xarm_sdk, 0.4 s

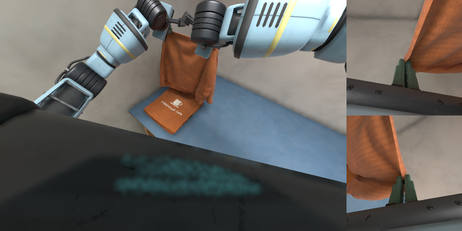R 599 -3 1221, 84 -12 -53, 49 -25 83, 5. L 704 196 1221, 86 -1 -50, -48 24 -84, 2. Base. Head 14 54. Camera 83 18 1431, 56 14 -81, 25 -97 0
right.set_servo_cartesian([598.9, -2.7, 1221.0, 122.4, -8.5, 76.5])
right.set_gripper_position(41)
left.set_servo_cartesian([703.8, 195.9, 1221.3, -120.8, 11.5, -97.7])
left.set_gripper_position(17)
base.move(0.0, 0.0, 0.0)
head.move(14.3, 54.5)

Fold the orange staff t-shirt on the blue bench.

right.set_servo_cartesian([625.2, -15.4, 1252.0, 121.6, -8.4, 76.6])
right.set_gripper_position(54)
left.set_servo_cartesian([729.6, 182.4, 1253.1, -120.1, 11.4, -97.1])
left.set_gripper_position(11)
base.move(-0.2, 0.0, 0.0)
head.move(14.3, 54.3)
